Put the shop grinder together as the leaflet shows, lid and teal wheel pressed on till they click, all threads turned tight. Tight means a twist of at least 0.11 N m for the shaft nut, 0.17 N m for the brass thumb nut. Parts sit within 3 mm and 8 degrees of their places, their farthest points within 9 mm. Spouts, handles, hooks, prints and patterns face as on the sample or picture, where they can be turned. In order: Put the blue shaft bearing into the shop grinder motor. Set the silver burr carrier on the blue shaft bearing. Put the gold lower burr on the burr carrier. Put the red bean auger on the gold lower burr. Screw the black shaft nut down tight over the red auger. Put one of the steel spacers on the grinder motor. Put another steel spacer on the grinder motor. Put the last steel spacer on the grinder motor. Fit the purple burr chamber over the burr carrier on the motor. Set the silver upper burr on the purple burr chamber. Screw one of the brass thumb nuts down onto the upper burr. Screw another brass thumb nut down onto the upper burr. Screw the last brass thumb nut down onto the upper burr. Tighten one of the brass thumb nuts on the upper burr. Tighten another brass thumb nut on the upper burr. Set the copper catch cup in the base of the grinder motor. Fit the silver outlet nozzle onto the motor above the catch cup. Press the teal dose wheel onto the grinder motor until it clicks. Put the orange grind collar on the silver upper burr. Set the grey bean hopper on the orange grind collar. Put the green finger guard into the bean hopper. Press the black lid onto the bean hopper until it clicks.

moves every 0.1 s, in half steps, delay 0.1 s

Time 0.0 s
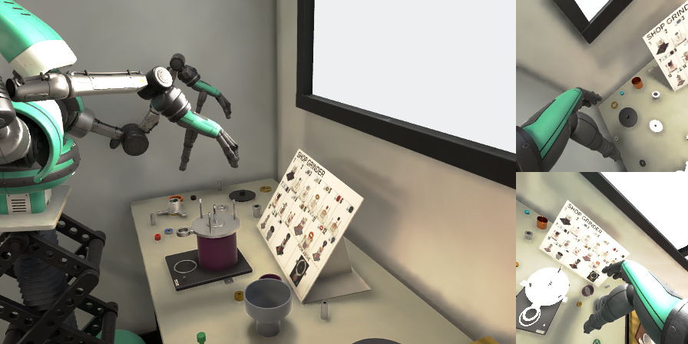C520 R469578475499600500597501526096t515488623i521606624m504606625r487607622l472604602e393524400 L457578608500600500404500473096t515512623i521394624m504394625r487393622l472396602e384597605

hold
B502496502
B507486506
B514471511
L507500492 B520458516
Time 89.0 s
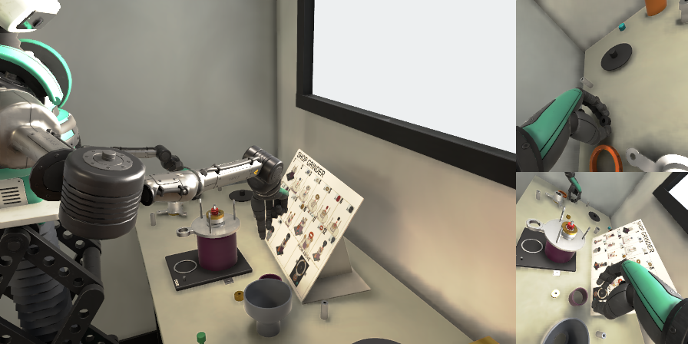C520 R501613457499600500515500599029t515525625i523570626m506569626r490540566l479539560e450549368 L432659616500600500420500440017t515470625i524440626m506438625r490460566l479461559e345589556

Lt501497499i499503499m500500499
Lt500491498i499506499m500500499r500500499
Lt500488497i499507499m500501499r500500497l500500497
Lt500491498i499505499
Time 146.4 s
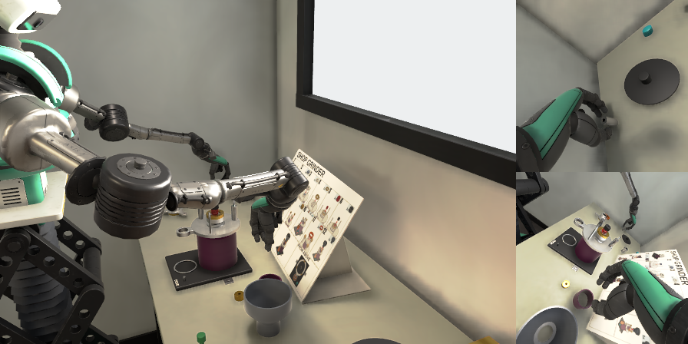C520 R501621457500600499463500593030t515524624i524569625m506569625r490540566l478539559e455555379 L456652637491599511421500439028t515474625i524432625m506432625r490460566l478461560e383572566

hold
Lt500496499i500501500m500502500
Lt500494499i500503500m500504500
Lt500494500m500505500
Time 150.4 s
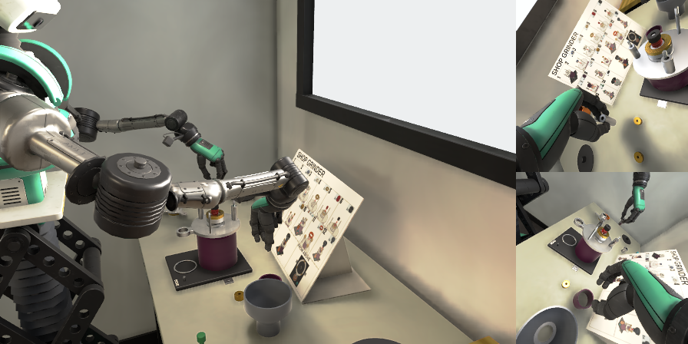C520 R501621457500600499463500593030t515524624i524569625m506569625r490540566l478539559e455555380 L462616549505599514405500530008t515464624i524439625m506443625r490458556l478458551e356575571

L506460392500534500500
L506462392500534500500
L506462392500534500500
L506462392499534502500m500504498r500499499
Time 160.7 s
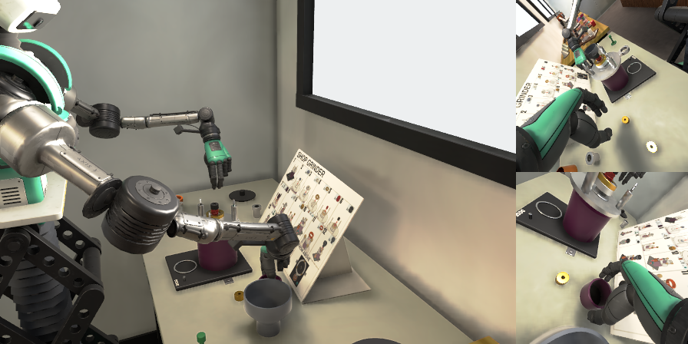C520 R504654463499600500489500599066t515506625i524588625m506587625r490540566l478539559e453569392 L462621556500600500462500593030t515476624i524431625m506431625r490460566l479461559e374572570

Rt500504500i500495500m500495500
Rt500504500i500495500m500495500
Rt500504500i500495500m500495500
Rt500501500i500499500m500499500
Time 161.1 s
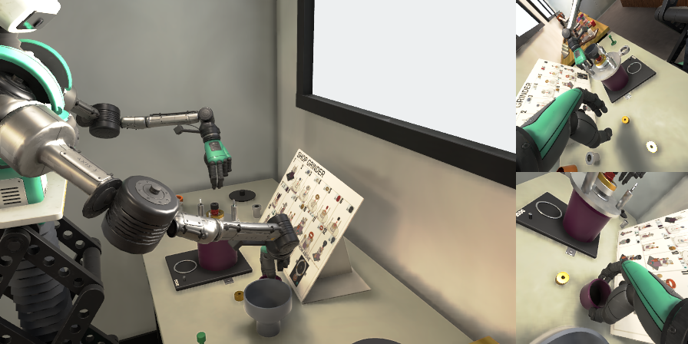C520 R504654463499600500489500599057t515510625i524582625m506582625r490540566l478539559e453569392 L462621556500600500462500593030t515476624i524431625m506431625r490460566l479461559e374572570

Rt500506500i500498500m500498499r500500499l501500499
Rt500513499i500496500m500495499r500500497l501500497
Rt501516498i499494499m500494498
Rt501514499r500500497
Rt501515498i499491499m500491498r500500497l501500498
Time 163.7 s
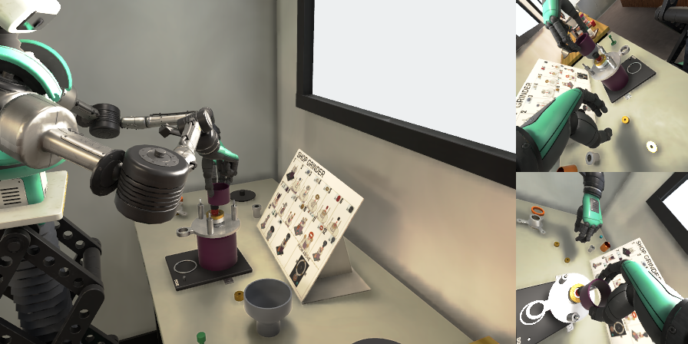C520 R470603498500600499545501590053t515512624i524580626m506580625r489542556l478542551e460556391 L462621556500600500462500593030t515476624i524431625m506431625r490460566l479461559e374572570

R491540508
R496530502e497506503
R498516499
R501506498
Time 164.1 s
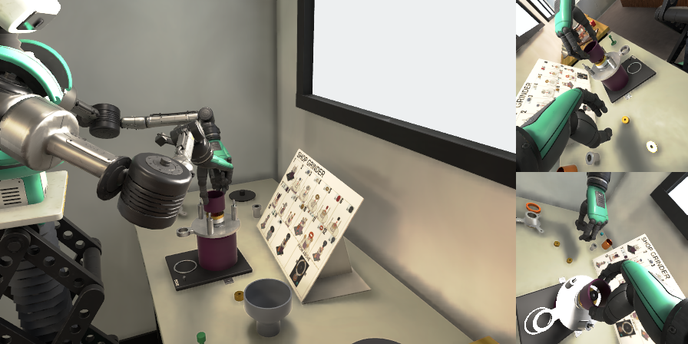C520 R467610501500600499549501587053t515512624i524580626m506580625r489542556l478542551e459560394 L462621556500600500462500593030t515476624i524431625m506431625r490460566l479461559e374572570

hold
R500500500
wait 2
R500502500
R500506500
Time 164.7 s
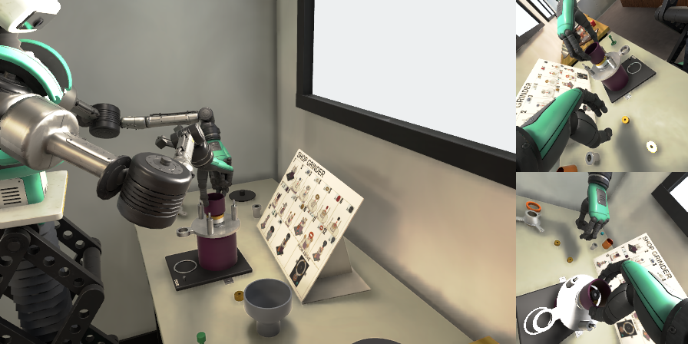C520 R467611501500600499548501587053t515512624i524580626m506580625r489542556l478542551e459560394 L462621556500600500462500593030t515476624i524431625m506431625r490460566l479461559e374572570

R502510501
R502510501
R500510500
R498510499
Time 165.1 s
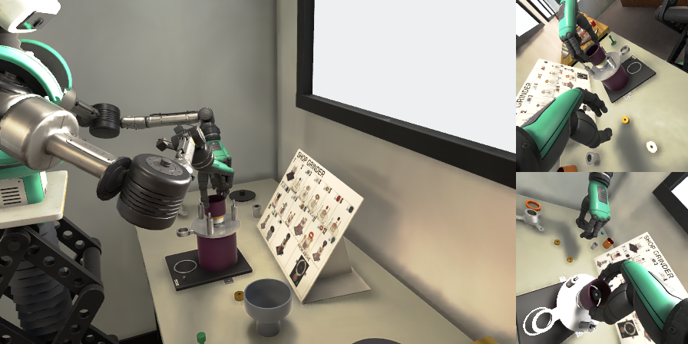C520 R468613501500600499548501587053t515512624i524580626m506580625r489542556l478542551e459560394 L462621556500600500462500593030t515476624i524431625m506431625r490460566l479461559e374572570

R498510499
R500512500
R500512500
R500512500
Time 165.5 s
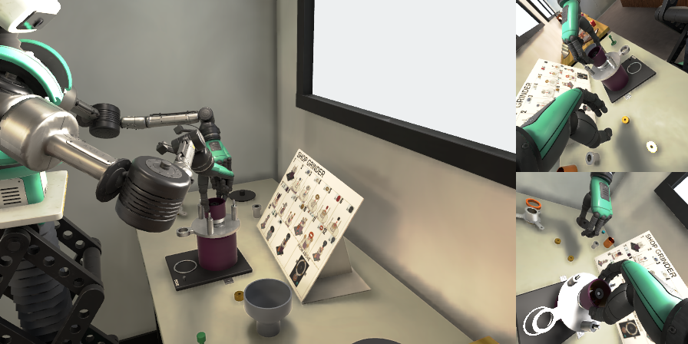C520 R467615501500600499548501588053t515512624i524580626m506580625r489542556l478542551e458561394 L462621556500600500462500593030t515476624i524431625m506431625r490460566l479461559e374572570

R500510500
R500510500
R500510500
R497512500
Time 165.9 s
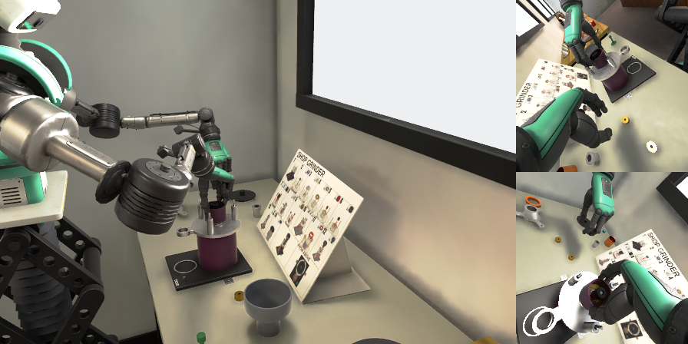C520 R468618501500600499548501587053t515512624i524580626m506580625r489542556l478542551e458562394 L462621556500600500462500593030t515476624i524431625m506431625r490460566l479461559e374572570

R497512500
R500512500
R500510500
R500510500
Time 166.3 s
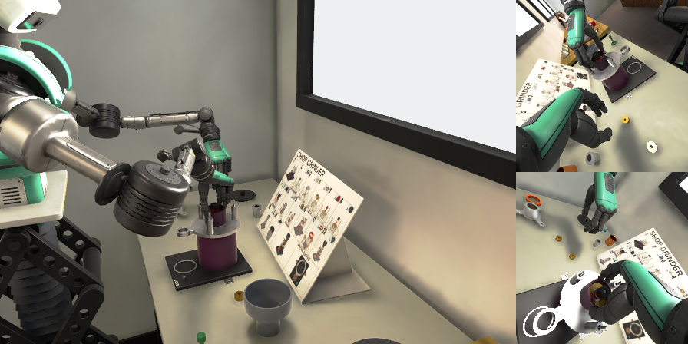C520 R467620501500600499548501588053t515512624i524580626m506580625r489542556l478542551e457563394 L462621556500600500462500593030t515476624i524431625m506431625r490460566l479461559e374572570

R500510500
hold
R500498500
hold
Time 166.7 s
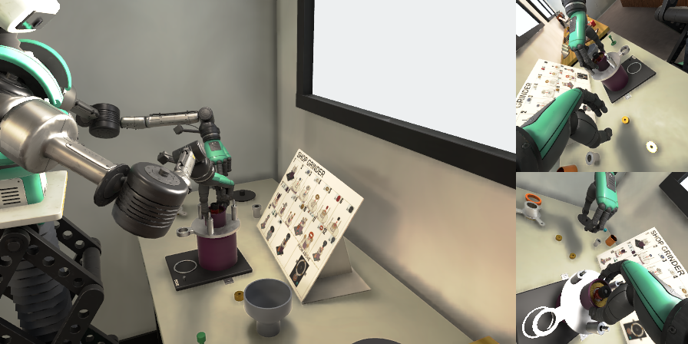C520 R467622501500600500548500588053t515511624i524580626m506580625r489542556l478542551e457564395 L462621555500600500462500593030t515476624i524431625m506431625r490460566l479461559e374572570

hold
hold
hold
hold
Rt500509499i500495499m500496499 L495486503500502500500t500505500i500495500m500495500
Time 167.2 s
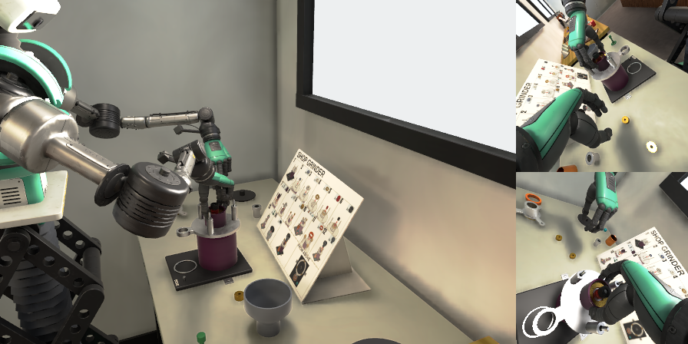C520 R467621501500600499548501588053t515511624i524580626m506580625r489542556l478542551e457564395 L462621556500600500462500593030t515476624i524431625m506431625r490460566l479461559e374572570

R500500500500498500500t500502500i500499500m500499500 L491476508500506500500t500510500i500489500m500490500
Rt500499500i500501500m500501500 L479482516500512500500t500511500i500489500m500489500
R500498500500502500500t500499500i500502500m500502500 L466498524500520500500
R500498500500502500500t500498500i500502500m500502500 L450516536500528500500
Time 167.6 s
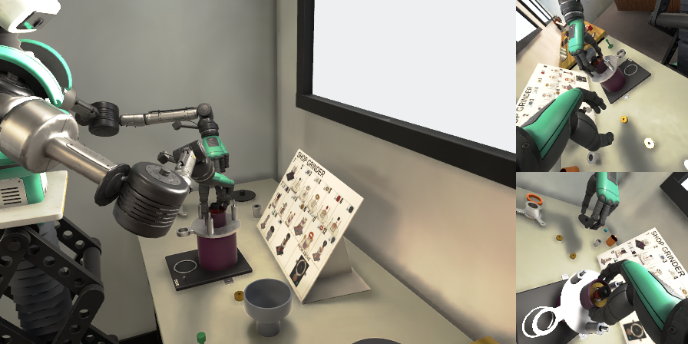C520 R467621501500600499548501588056t515510624i524581626m506581625r489542556l478542551e457564395 L459618558500600500468500595050t514485624i524421625m506421625r490460566l479461559e373570571

R500496500500498500500t500498500i500503500m500503500 L441528544500534500500
R498480499t500496500i500504500m500504500 L436534547500538500500
R501460496t500498500r500499502l501499502 L436534547500538500500
R508446488500494500500r500499503l500499503 L434534546499538502500
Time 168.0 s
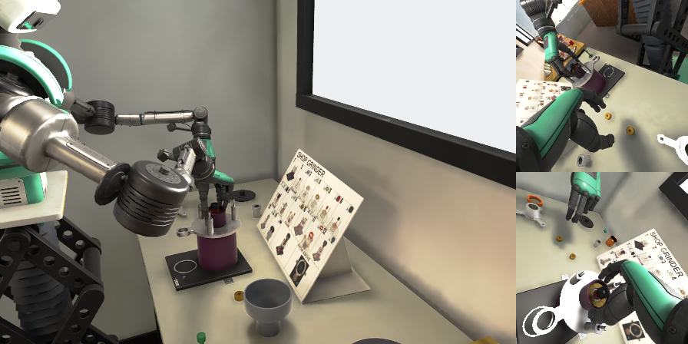C520 R467619501500600499547501588063t515507624i524585626m506585625r489542556l478542551e457563394 L447624567501600500492500600053t514487624i524419625m506419625r490460566l479461559e369569573

R517446477500488500500t500501500m500501500r500498507l501498506 L434536546502538501500
R530464462500478500500l500499504 L437534546502538501500
R540486447499470502500r500500504l500500503 L436534547502538501500
R550504435499464502500r500500502l500500502 L440532546500536500500
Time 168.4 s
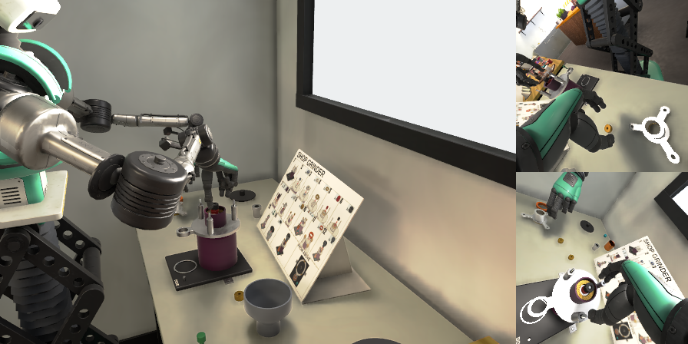C520 R472610495500600499537501593064t515507624i524586626m506586625r490540562l478540556e458558389 L434631576500600500518500598053t515487624i524419625m506419625r490460566l479461559e365568575

R554514431500460500500r500500502 L442532543500534500500
R556518429500460500500r500500502 L450530536500530500500
R556518429500460500500r500500502l501500501 L460528529500524500500
R554518431500458500500 L472524521502516501500
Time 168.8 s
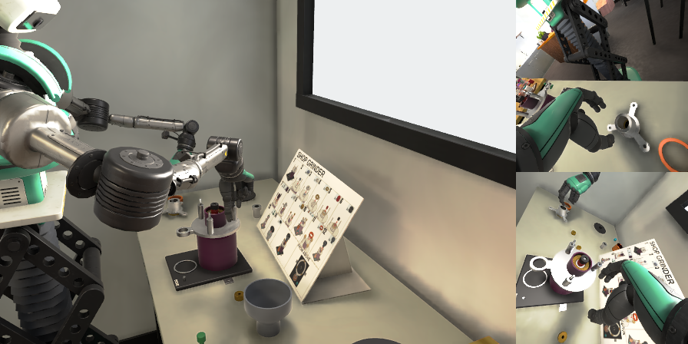C520 R482613481500600499511501599064t515507624i524586626m506586625r490540565l478540558e456553379 L423637584501600499540500592053t515487624i524419625m506419625r490460566l479461559e363568576

R553520429499458502500 L480518514502510501500
R553518432499458502500l500499501 L492510506500506500500
R550518435500460500500 L497504503
R543518444502466501500e505502510
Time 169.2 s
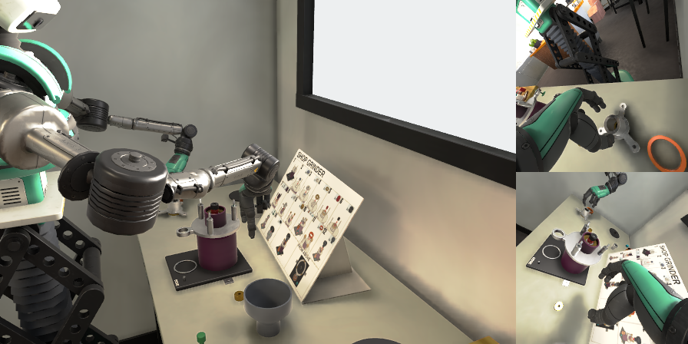C520 R493617467499600499482501598064t515507624i524586626m506586625r490540566l478539559e455552377 L419641587501600499546500589053t515487624i524419625m506419625r490460566l479461559e363568576

R535518453500472500500l501500500 L500500500
R526516467498480499500
R515516479498486499500
R508510488
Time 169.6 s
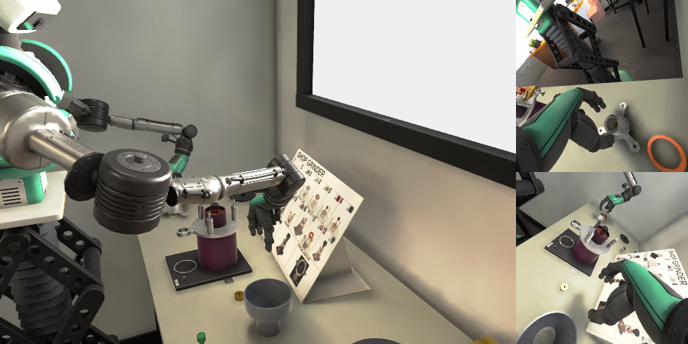C520 R500620458499600499465500594064t515507624i524586626m506586625r490540566l479539559e456553379 L419641587500600500546500589053t515487624i524419625m506419625r490460566l479461559e363568576

R504504495500498500500
R501500498
hold
hold
L500512497
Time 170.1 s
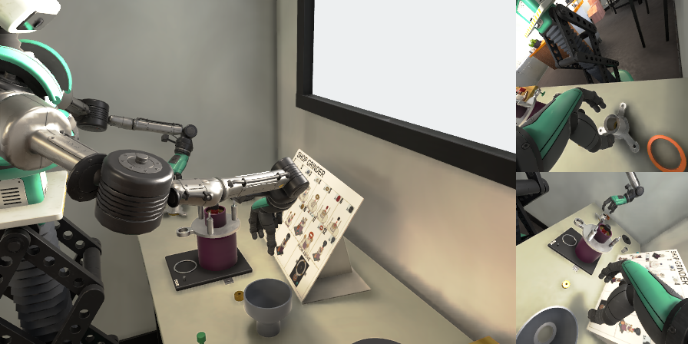C520 R501621457499600499463500593064t515507624i524586626m506586625r490540566l479539559e456554380 L419641587500600500546500589053t515487624i524419625m506419625r490460566l479461559e363568576

L500528497
L500540497
L501542498
L500536500
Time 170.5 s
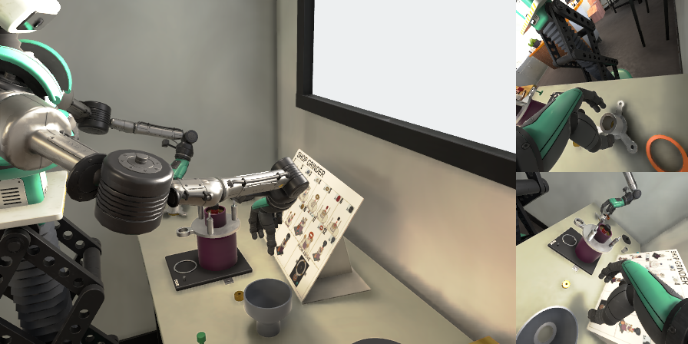C520 R501621457499600499463500593064t515507624i524586626m506586625r490540566l479539559e456554380 L419647586500600499546500589053t515487624i524419625m506419625r490460566l479461559e364570574

L500524500
L500512500
hold
hold
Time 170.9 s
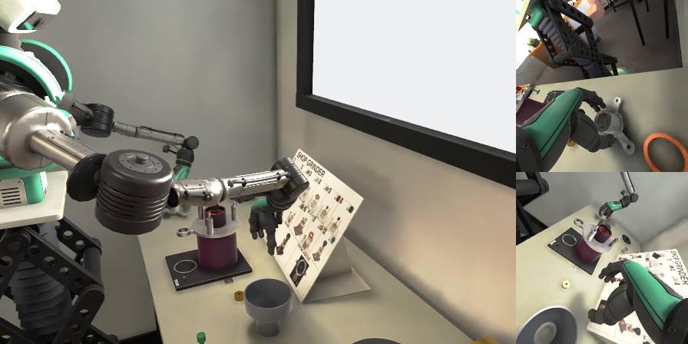C520 R501621457499600499463500593064t515507624i524586626m506586625r490540566l479539559e456554380 L419651586500600499546500589053t515487624i524419625m506419625r490460566l479461559e367572572

Lt500496500i500503500m500503500
Lt500494500i500505500m500505500
Li500505500m500505500
Lt500495500i500505500m500505500
Lt500496500i500505500m500505500
Lt500501500i500504500m500505500
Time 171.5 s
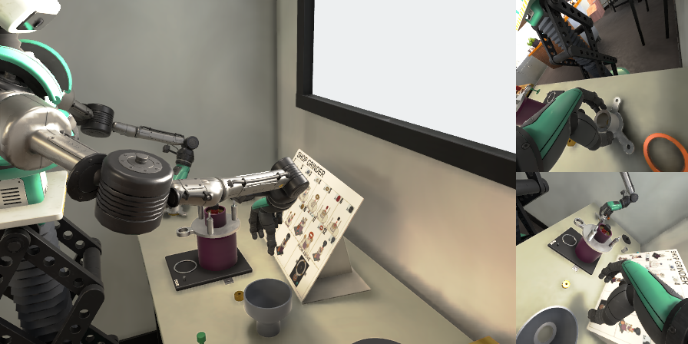C520 R501621457499600499463500593064t515507624i524586626m506586625r490540566l479539559e456554380 L419651586500600500546500589043t515482624i524425625m506424625r490460566l479461559e367572572

Li500505500m500505500
Lt501495499i499502500m500502499
Lt502484497i499504499m500504498r500499498l500500498
Lt502475494i499507498m500507497r500500497
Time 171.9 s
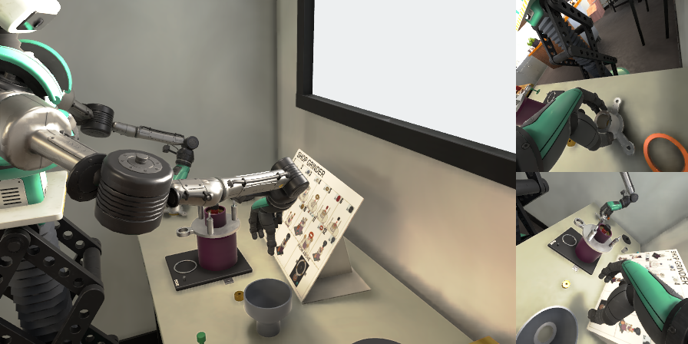C520 R501621457499600499463500593064t515507624i524586626m506586625r490540566l479539559e456554380 L419651586500600500546500589039t515483624i524429625m506429625r490460566l479461559e367572572

Lt502476494i499509498m500509497l501500497
Li499512498m499511497r500500497
Lr500500497l501499498
Lt501478495r500500497l500500498
